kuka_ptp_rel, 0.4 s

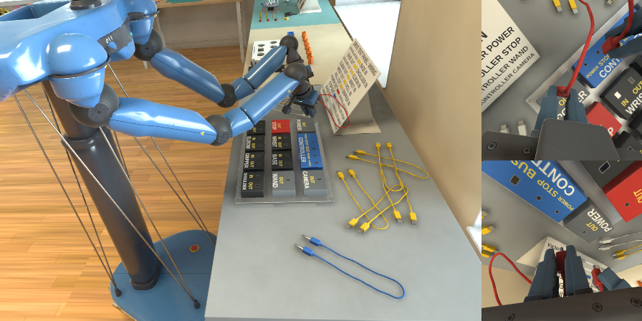R joints -35 51 62 10 -85 -18, 645 221 158, 29 41 -87, -82 58 0, 15. L joints 23 39 86 33 -112 -62, 647 334 159, 33 -41 -85, -81 -59 -3, 15. Torso joints 615. Base. Camera 516 -929 807, -11 79 -60, 99 7 -9

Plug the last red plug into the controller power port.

R: PTP_REL {A1 0.20, A2 -0.61, A3 1.48, A4 0.19, A5 -0.69, A6 -0.02}
R: GRIP(0.4)
L: PTP_REL {A1 -0.30, A2 -0.25, A3 0.97, A4 -0.12, A5 -0.38, A6 0.47}
L: GRIP(0.0)
SET_base({forward 0.2, left 0.4, turn_left 0.02})
